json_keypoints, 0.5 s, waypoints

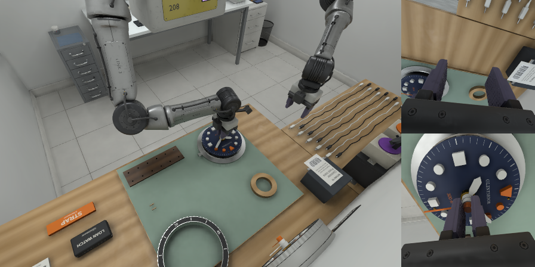R 326 -7 88, 0 0 -100, 100 0 0, 13. L 451 248 191, 0 1 -100, 100 9 0, 60. Base. Camera 736 -409 756, -52 37 -77, 56 83 2
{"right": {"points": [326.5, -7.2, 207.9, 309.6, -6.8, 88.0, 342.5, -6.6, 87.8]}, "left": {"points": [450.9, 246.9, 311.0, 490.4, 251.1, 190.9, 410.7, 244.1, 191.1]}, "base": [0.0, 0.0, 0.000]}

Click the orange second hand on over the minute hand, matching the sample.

{"right": {"points": [326.4, -7.9, 193.2, 315.8, -7.5, 73.3, 335.8, -7.4, 73.2]}, "left": {"points": [450.5, 247.1, 311.0, 490.0, 251.2, 190.9, 410.3, 244.3, 191.1]}, "base": [0.0, 0.4, 0.000]}
